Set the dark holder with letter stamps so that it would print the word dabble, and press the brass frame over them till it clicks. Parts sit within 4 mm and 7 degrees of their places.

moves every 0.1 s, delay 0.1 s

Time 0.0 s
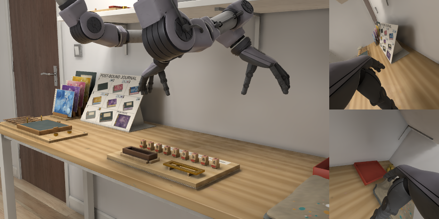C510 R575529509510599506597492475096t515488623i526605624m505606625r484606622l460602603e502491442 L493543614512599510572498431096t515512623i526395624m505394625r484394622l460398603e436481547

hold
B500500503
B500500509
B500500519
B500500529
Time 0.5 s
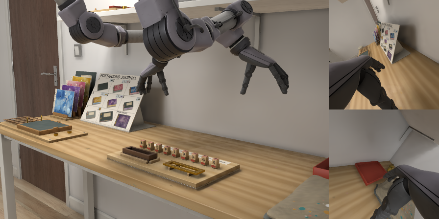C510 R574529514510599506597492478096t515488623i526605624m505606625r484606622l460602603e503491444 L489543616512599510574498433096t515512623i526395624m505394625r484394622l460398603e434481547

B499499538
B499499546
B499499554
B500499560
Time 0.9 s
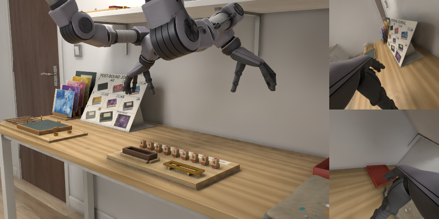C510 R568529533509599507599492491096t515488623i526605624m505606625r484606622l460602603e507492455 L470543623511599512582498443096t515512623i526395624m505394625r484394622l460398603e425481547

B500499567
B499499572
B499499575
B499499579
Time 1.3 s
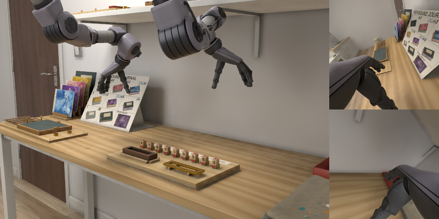C510 R554529561507599509599492512096t515488623i526605624m505606625r484606622l460602603e510492472 L439543628508599514592498462096t515512623i526395624m505394625r484394622l460398603e410481545

B499499581
B499499582
B499499581
B500499578
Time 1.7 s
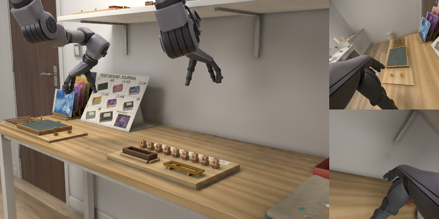C510 R530529589505599510593492536096t515488623i526605624m505606625r484606622l460602603e510492492 L402543627504599515599498486096t515512623i526395624m505394625r484394622l460398603e395481539

B500499576
B499499573
B499499567
B499499562
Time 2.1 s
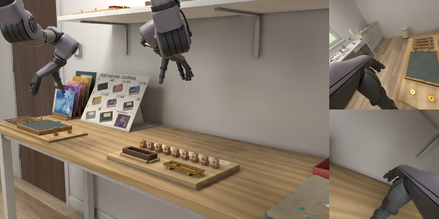C510 R503529609502599511583492556096t515488623i526605624m505606625r484606622l460602603e505492510 L370543617501599516600498508096t515512623i526395624m505394625r484394622l460398603e383481530

B499499555
B500499548
B500499540
B500500530
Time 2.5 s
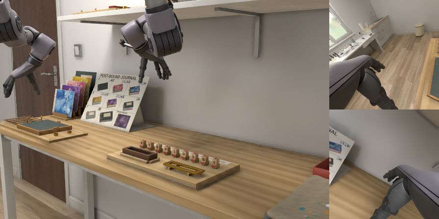C510 R483529619501599511573492567096t515488623i526605624m505606625r484606622l460602603e499492521 L350543607499599516597498522096t515512623i526395624m505394625r484394622l460398603e376481523

B499500521
B500500511
hold
hold
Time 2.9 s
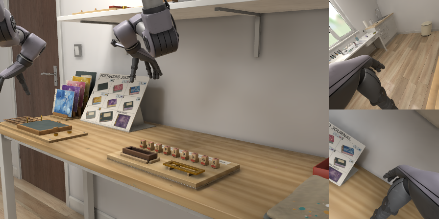C510 R477529621500599511571492570096t515488623i526605624m505606625r484606622l460602603e498491524 L345543604498599516596498526096t515512623i526395624m505394625r484394622l460398603e374481521

hold
hold
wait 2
R500495500e500495500 L500496500e500495500
R500488500e500488500 L500488500e500488500
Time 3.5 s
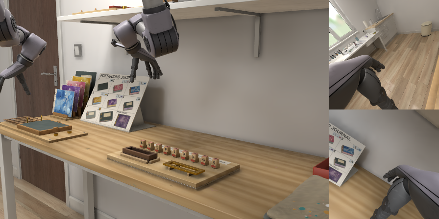C510 R477528621500599511571492570096t515488623i526605624m505606625r484606622l460602603e498491524 L345543604498599516596498526096t515512623i526395624m505394625r484394622l460398603e374481521

R500482501e500482500 L500482500e500482500
R500483500e500482500 L500483500e500482500
R500488500e500487500 L500488500e500487500
hold
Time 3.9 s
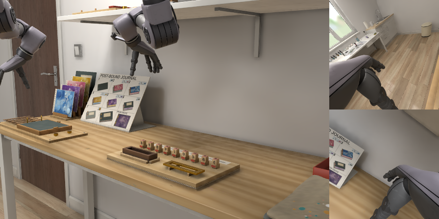C510 R477521621500599512571492570096t515488623i526605624m505606625r484606622l460602603e498484524 L345536604498599516596498526096t515512623i526395624m505394625r484394622l460398603e374474521

hold
hold
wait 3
Rm500487500r500495501
Rm500461491r502472499l503485506
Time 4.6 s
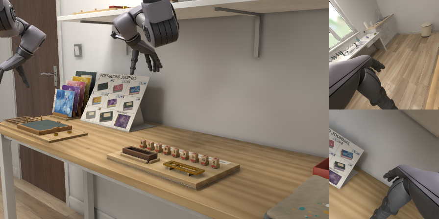C510 R477521621500599511571492570096t515488623i526605624m505606625r484606622l460602603e498484524 L345536604498599516596498526096t515512623i526395624m505394625r484394622l460398603e374474521

Rm500443468r505440477l510454501
Ri500499500m500452453r504441451l513437477
Rm500476459r502465451l509453453
Rm500494478r500491466
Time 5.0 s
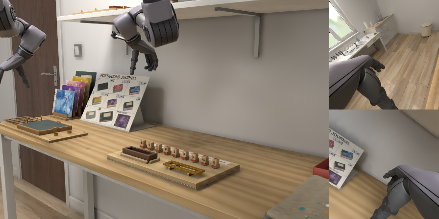C510 R477521621500599511571492570072t515488623i526604625m505546588r489542589l472545595e498484524 L345536604498599516596498526096t515512623i526395624m505394625r484394622l460398603e374474521

Rl500498479
Rr500500494l500499494
R501502498t500502501i499493501l500500496
R503507493501501501500t500506501i499490501
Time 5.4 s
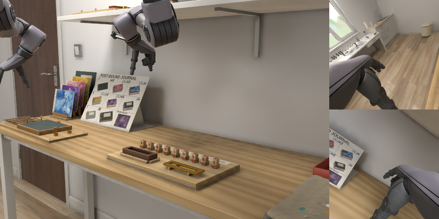C510 R477521621500599512571492570071t515488623i526604625m505544575r489540567l473536562e498484524 L345536604498599516596498526096t515512623i526395624m505394625r484394622l460398603e374474521

R507515486502503501500t500509501i499488501
R511525476502504502500t500511501i499489500
R514533468503505503500t500511501i499489500
R516536463504506503500i499489500
